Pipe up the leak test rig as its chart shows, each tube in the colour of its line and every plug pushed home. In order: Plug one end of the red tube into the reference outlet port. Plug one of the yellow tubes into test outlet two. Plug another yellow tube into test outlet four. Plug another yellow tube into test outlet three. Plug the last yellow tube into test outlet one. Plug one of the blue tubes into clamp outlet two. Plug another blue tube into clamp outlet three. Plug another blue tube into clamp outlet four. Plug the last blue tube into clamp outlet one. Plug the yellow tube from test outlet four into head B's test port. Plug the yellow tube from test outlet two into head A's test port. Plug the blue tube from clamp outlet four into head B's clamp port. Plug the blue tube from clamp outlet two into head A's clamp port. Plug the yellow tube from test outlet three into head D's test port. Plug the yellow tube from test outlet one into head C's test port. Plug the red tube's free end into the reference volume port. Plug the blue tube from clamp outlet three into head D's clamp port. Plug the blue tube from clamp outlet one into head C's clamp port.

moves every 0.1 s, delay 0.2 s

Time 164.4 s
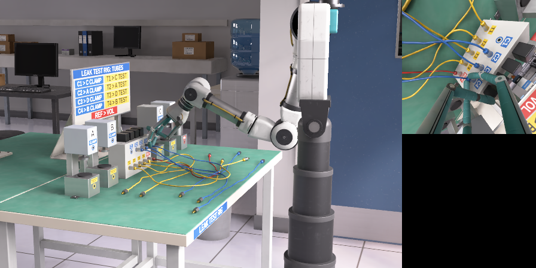C511 R451618814439576523429435526035t500553654i509499698m491499698e571597762

R502499498500499500500
R501499498
hold
hold
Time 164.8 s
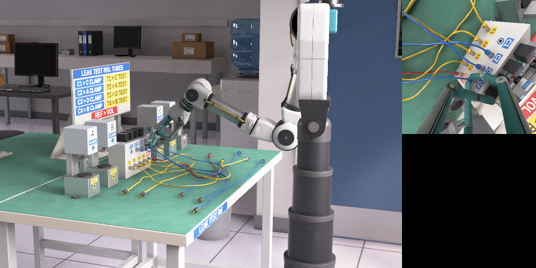C511 R452618813439576522429435526035t500553654i509503699m491503699e573597762

Ri509505500m491505500
Ri508504499m492504499
Ri507503498m493504498
Ri507504500m493504500
Ri503503501m498503501
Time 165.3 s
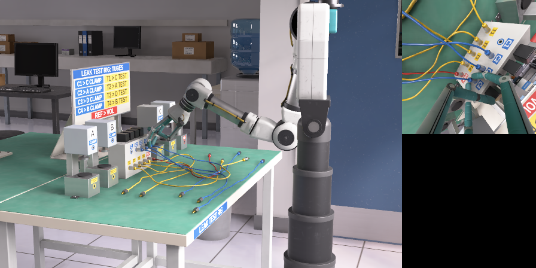C511 R452618813439576522429435526045t500553654i515506698m484506699e573597762

Ri501502502m500502502
hold
Ri498500501m502500500
hold
Ri499501500
hold
